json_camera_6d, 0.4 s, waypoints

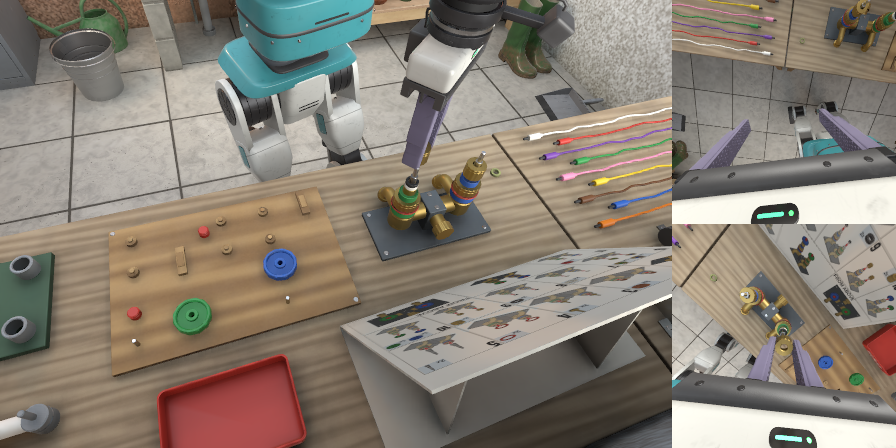R 113 -102 536, -6 55 83, -53 69 -50, 31. L 306 -469 638, -6 56 83, -82 45 -36, 128. Base. Camera 1429, 6 -56 -83
{"right": {"position": [0.113, -0.102, 0.536], "rotation": [0.848, 0.467, -0.251, -0.527, 0.688, -0.498], "gripper": 0.031}, "left": {"position": [0.306, -0.469, 0.638], "rotation": [0.568, 0.701, -0.431, -0.821, 0.446, -0.356], "gripper": 0.128}, "base": [0.000, 0.000, 0.000]}

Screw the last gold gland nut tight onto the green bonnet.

{"right": {"position": [0.119, -0.101, 0.539], "rotation": [0.874, 0.429, -0.229, -0.483, 0.709, -0.514], "gripper": 0.021}, "left": {"position": [0.306, -0.468, 0.638], "rotation": [0.568, 0.701, -0.431, -0.821, 0.446, -0.357], "gripper": 0.128}, "base": [0.000, 0.000, 0.000]}
